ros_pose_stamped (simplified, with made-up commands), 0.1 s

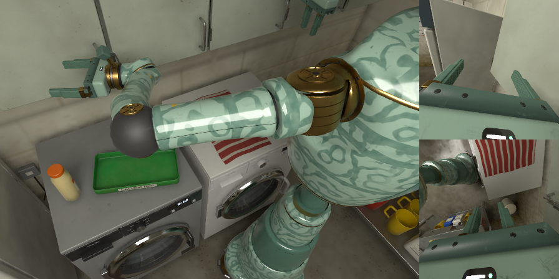R 386 -149 606, 1 0 -100, 100 -6 1, 38. L 474 623 614, 45 89 -5, 89 -46 -4, 105. Base. Camera -198 601 1105, 51 -34 -79, -50 -87 5
right_pose: {position: {x: 0.3861, y: -0.1492, z: 0.6056}, orientation: {x: 0.726, y: 0.687, z: 0.003, w: 0.003}}
right_gripper: {position: 0.0379}
left_pose: {position: {x: 0.4741, y: 0.6233, z: 0.6142}, orientation: {x: -0.626, y: -0.366, z: -0.580, w: 0.372}}
left_gripper: {position: 0.1050}
base: {forward: 0.0000, left: 0.0000, turn_left: 0.000}

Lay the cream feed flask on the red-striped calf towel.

right_pose: {position: {x: 0.3858, y: -0.1494, z: 0.6062}, orientation: {x: 0.726, y: 0.687, z: -0.001, w: 0.001}}
left_pose: {position: {x: 0.4752, y: 0.6635, z: 0.6369}, orientation: {x: -0.646, y: -0.451, z: -0.492, w: 0.371}}
base: {forward: 0.0001, left: -0.0001, turn_left: 0.000}
